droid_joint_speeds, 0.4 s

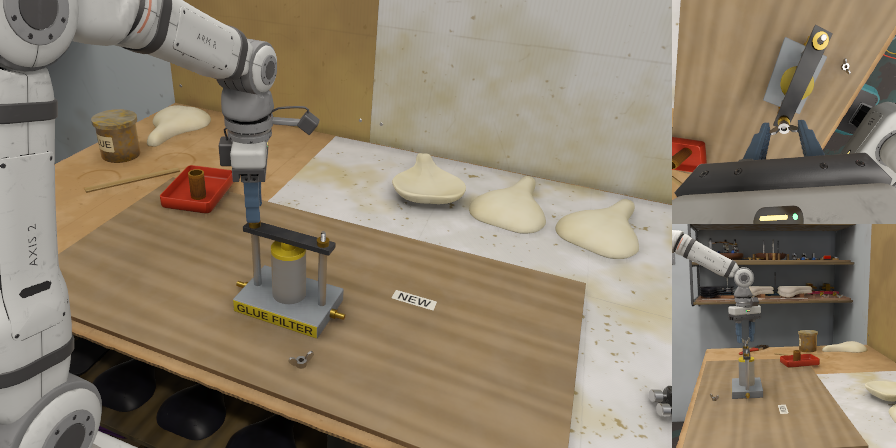R joints 3 8 111 0 61 -118, 494 -19 192, 0 0 -100, -90 -44 0, 39. Torso joints 348. Base. Camera -181 -424 657, 79 31 -54, 38 -92 3

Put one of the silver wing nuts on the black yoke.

[0.00, 0.02, 0.02, 0.00, -0.04, 0.00, 0.72, 0.000, 0.000, 0.000, 0.000]
